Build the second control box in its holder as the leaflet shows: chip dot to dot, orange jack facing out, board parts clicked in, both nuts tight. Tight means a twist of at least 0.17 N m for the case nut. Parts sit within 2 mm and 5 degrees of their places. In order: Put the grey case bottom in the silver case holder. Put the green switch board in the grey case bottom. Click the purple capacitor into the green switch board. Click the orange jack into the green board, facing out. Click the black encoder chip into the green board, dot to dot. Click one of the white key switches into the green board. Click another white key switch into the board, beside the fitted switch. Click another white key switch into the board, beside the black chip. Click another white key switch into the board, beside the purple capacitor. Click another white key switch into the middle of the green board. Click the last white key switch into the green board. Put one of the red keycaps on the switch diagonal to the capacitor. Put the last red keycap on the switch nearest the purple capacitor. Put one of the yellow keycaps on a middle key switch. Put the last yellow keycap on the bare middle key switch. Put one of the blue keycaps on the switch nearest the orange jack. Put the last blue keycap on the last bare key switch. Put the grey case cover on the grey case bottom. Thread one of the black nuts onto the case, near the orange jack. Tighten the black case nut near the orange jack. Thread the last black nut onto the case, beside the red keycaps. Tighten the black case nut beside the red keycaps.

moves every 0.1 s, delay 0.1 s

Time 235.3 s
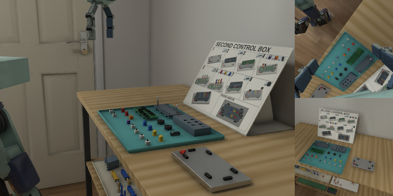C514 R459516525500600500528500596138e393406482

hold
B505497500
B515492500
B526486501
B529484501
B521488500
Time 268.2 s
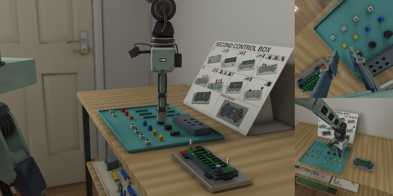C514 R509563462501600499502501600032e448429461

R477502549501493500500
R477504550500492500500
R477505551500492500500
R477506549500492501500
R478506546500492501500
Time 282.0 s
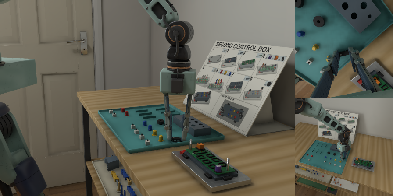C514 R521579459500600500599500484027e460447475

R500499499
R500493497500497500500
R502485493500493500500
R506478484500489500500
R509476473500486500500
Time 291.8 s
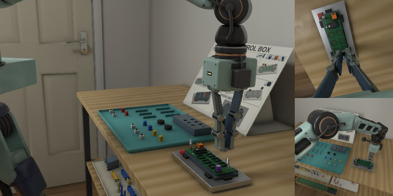C514 R543565410500600500593500537011e468461440

R501513500
R501514500
R500512500
R500510500
R500507500
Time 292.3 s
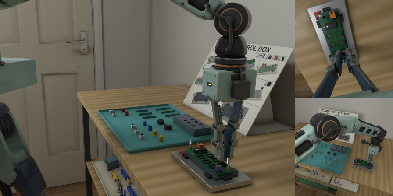C514 R543571410500600500593500537011e469464440

R500504500
R500503501
R500504501
R500505500
R501507500
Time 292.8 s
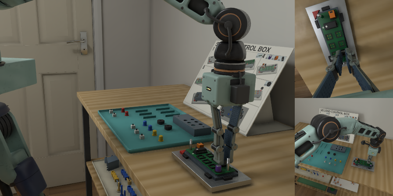C514 R543573410500600500593500537011e469466440

R501508500
R500509500
R500510500
R501510501
hold
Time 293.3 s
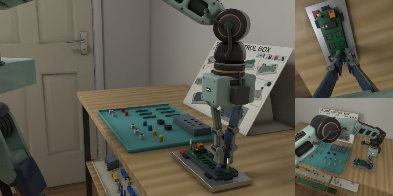C514 R543573410500600500593500537011e469466440

hold
R500505500
R500501500500500500510
R500500500500500500507
hold
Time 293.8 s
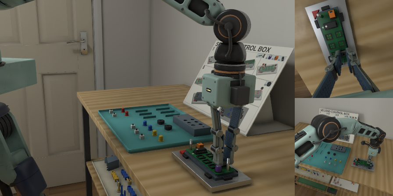C514 R543574410500600500593500537019e469466440

R500499500
R500499500
R500492500
R499483502500500500512
R491479510
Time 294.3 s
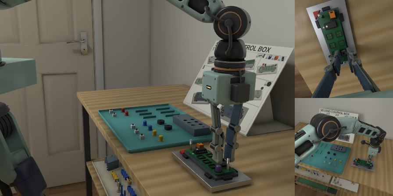C514 R543571410500600500593500537018e469465440

R482479521e490466520
R474483532
R468489539500501500500
R465495540500501501500
R464498541
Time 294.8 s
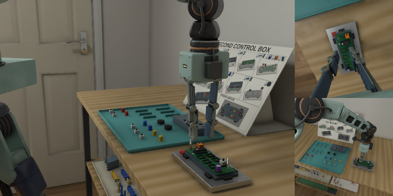C514 R530563425501600500593499536030e462447450

R466501541
R465502542
R465504541
R466506541
R467508540
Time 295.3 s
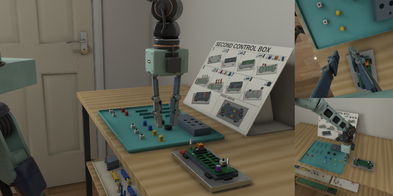C514 R510564447500600500593500536030e451432463

R470509535
R475512529
R481513523
R490513513501501501500
R495512506
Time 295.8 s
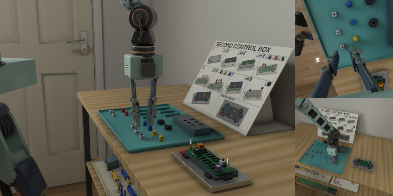C514 R497569463500600500593500536030e445428471

R499507501500500500500
hold
hold
hold
R500507500500501500500
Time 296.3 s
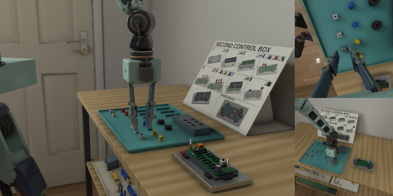C514 R496572464500600500593500536030e446429472

R500513500
R501514500
R500511500
R500507500
R500505500
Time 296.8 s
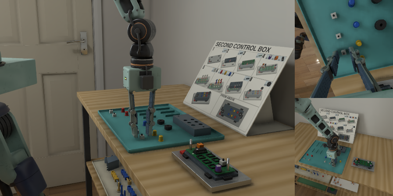C514 R496578464500600500594500535030e450433472

hold
hold
R500500500500500500470
R500500500
hold
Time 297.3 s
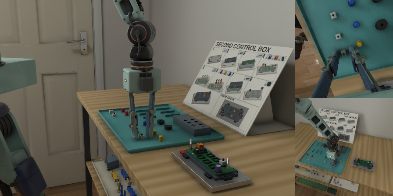C514 R496578464500600500594500535027e450433472

hold
hold
hold
R500499500
R501493499
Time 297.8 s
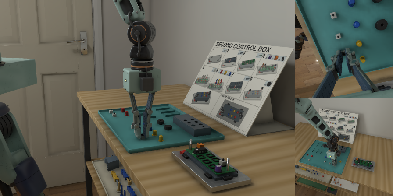C514 R496578464500600500594500535011e450433472

R504486496
R510482488
R517481481
R525482473
R530482467500499500500
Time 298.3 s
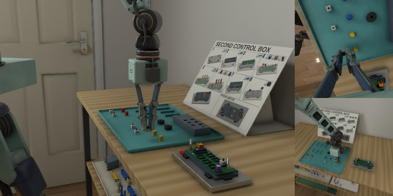C514 R502570458500600500594500535011e448431470

R531485465
R533487464
R533489463
R533491464
R533493463
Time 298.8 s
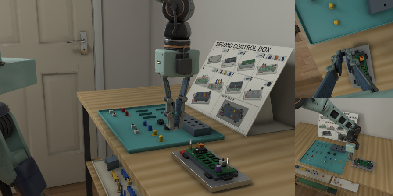C514 R520563439499600500593501536011e454436460

R534494463
R531497466500499499500
R528500469
R523504475
R518507481
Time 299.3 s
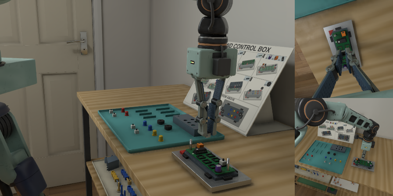C514 R537561421499600500593501537011e463449449

R511509489
R504510496
R501506500
hold
R500500500
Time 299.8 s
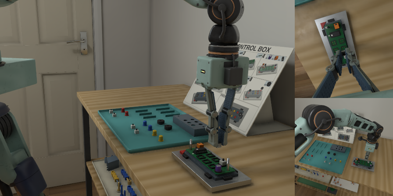C514 R541565417500600500593500537011e467457445

hold
R500501500
R500507500
R500513500
R500515500
R500513500
R500509500
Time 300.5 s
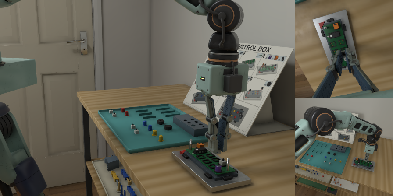C514 R541569417500600500593500537011e468459444

R500506500
R500504500
R500504500
R500504500
R500505500
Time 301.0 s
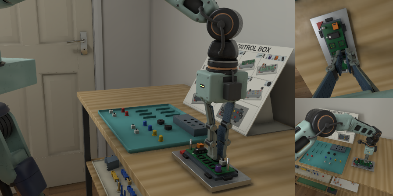C514 R541573416500600500593500536011e468461444

R500507500
R500509500
R500510500
hold
hold
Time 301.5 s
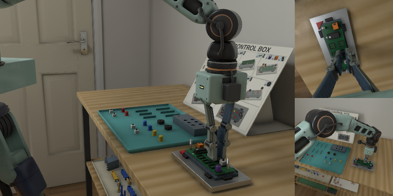C514 R541573416500600500593500537011e468462444

R500505500
R500501500500500501510
R500500500500500500507
hold
hold
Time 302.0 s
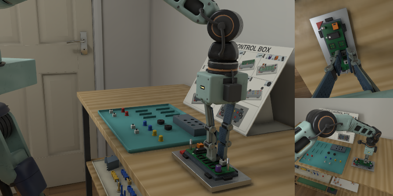C514 R541574416500600500593500537018e468462444

R500499500
R500493500
R499485502500500500512
R493480509
R486480518
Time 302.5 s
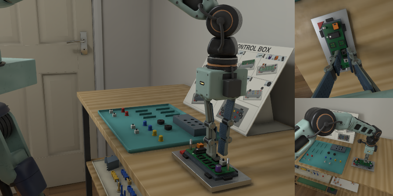C514 R541570417500600500593500536019e467459444

R477484528
R471489535
R469494539
R468496540
R468499540
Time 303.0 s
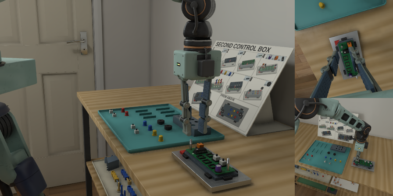C514 R528563432501600500593499537030e459442455

R468501540
R469502540500501501500e484484524
R469503539e485486523
R468505540e485487521
R469506538501500501500e486490519
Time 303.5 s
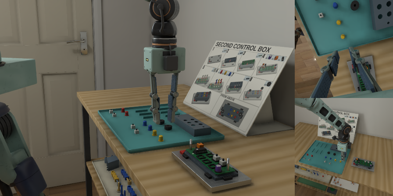C514 R510563454501600499593500536030e448430467

R471508536e488493517
R474509532
R479510526
R485511520
R491512511
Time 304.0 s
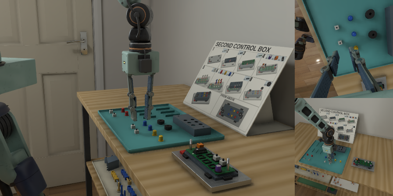C514 R494567472500600500593500536030e442426476

R496511505
R499507501
hold
hold
hold
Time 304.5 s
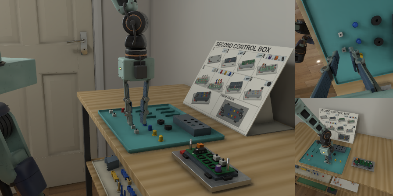C514 R492572475500600500593500536030e443428478

R500506500
R500513500
R500514500
R500511500
R501507500
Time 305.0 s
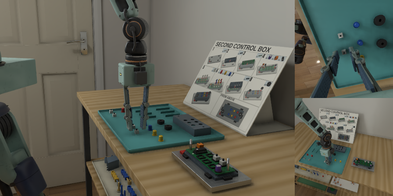C514 R491577475500600500593500536030e446431478

R501505500
R500503500
hold
hold
R500500500500500500470
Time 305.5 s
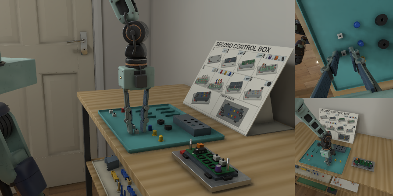C514 R492579475500600500593500536030e448432478

hold
hold
hold
hold
hold
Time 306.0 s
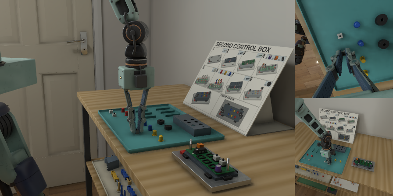C514 R492579475500600500593500536011e448432478

R500499500
R502493498
R504486495
R511481486
R519480477
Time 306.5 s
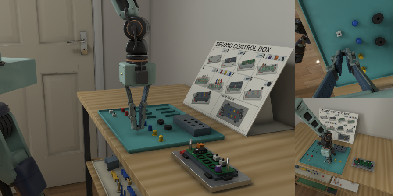C514 R493574473500600500593500536011e446431477

R526481470
R531483464
R532486461
R533488461
R533489462
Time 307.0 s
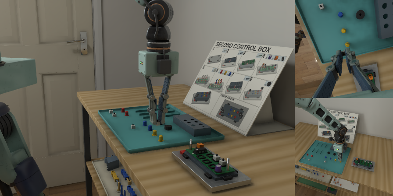C514 R509565455499600500593501536011e449431469

R533491461
R534493460
R534494459
R532497462
R530499465499499499500
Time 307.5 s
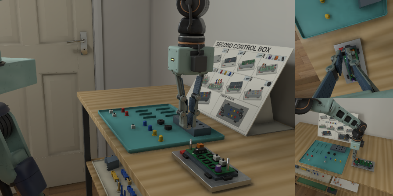C514 R528561434499600500593501536011e458440458

R525503472
R519507478
R511510487
R505510494
R502506499
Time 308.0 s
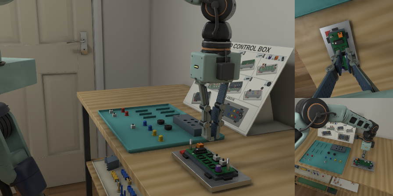C514 R538564422499600500593501537011e465452449

hold
hold
hold
R500507501
R500514501
R500516501
